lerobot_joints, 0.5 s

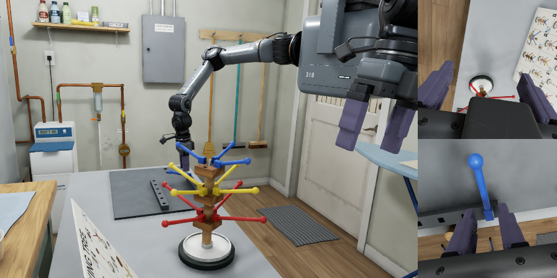R joints 79 71 -122 91 -51 -2 -57, 346 -496 82, -8 2 -100, -24 -97 0, 32. L joints 135 55 -137 94 -72 24 -155, 521 413 434, 12 -9 -99, 98 -15 13, 94. Torso joints 780. Base. Camera 996 672 550, -54 -81 -24, -84 54 4
{"right_j1.pos": 79.0, "right_j2.pos": 71.3, "right_j3.pos": -122.3, "right_j4.pos": 91.5, "right_j5.pos": -51.3, "right_j6.pos": -1.8, "right_j7.pos": -56.7, "right_grip.pos": 34, "left_j1.pos": 135.4, "left_j2.pos": 55.1, "left_j3.pos": -136.8, "left_j4.pos": 93.7, "left_j5.pos": -71.9, "left_j6.pos": 24.2, "left_j7.pos": -154.9, "left_grip.pos": 100, "t1.pos": 779.9, "forward.pos": 0.0, "left.pos": 0.0, "turn_left.pos": 0.0}

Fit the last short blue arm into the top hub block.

{"right_j1.pos": 74.7, "right_j2.pos": 66.0, "right_j3.pos": -122.2, "right_j4.pos": 84.1, "right_j5.pos": -47.4, "right_j6.pos": 0.7, "right_j7.pos": -57.1, "right_grip.pos": 34, "left_j1.pos": 135.4, "left_j2.pos": 55.1, "left_j3.pos": -136.8, "left_j4.pos": 93.7, "left_j5.pos": -71.9, "left_j6.pos": 24.2, "left_j7.pos": -154.9, "left_grip.pos": 100, "t1.pos": 779.9, "forward.pos": 0.1, "left.pos": -0.2, "turn_left.pos": 0.0}
